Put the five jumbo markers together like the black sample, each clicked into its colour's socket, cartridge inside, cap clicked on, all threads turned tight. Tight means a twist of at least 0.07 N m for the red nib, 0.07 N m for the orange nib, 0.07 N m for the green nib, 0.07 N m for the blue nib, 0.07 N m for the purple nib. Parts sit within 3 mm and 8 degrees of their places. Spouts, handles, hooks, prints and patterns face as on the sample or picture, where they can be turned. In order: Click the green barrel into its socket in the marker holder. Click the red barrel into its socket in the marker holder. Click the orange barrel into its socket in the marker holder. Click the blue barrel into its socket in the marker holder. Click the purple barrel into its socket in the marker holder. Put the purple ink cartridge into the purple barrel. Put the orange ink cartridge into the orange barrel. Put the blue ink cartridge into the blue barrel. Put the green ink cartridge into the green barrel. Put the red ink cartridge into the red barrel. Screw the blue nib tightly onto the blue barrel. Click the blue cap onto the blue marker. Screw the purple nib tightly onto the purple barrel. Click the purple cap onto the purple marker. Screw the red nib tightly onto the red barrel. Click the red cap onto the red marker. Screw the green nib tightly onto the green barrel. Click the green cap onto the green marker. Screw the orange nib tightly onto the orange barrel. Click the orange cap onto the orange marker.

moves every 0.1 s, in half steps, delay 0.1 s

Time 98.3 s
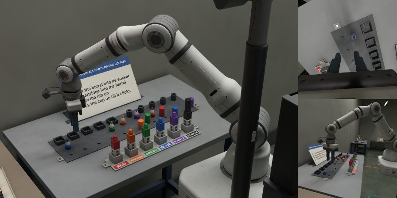C529 R425736612501600500457500590034e501635585

R474540511500472503500
R487528505
R497514503501498501500
R500506500
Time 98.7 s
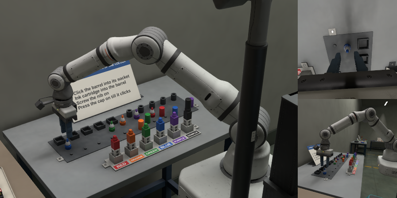C529 R420743614501600500442500582034e497640586

hold
R501498499500500500500
hold
R500508500
R497524500
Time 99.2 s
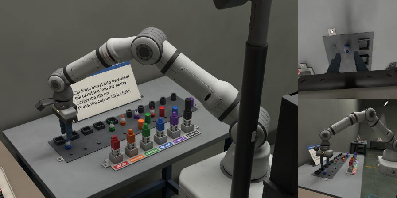C529 R420744614501600500442500582034e497641586

R497540500
R499550499
R501546499
R501536499
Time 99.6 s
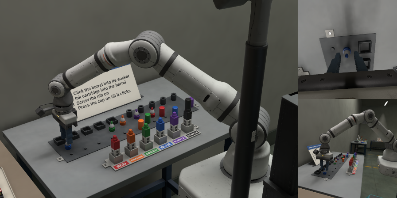C529 R420752614501600500442500582034e494645587

R500522500
R500510500
hold
hold
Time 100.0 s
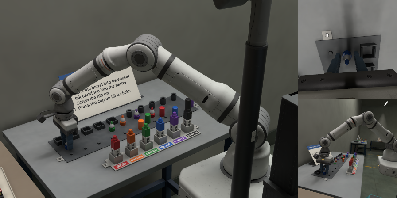C529 R420756614501600500442500582034e494647587

R500498500500500500484
R500500500
hold
hold
hold
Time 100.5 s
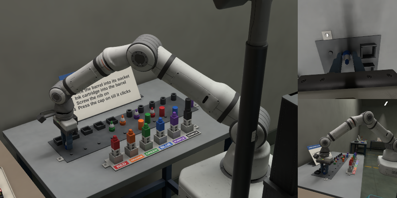C529 R420756614501600500442500582023e494646587

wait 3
R503476500500498500500
R510450501500494500500
R533426503500484500500
R560424506500472500500
